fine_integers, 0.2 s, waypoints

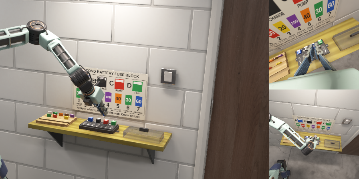R 276 -586 840, 64 -30 -71, -42 -91 0, 5. Base. Camera -1355 -839 1355, 97 6 -23, 8 -100 6
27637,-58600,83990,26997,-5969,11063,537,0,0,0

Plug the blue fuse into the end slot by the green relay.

26620,-61242,83990,27731,-4252,11363,0,-5,8,4
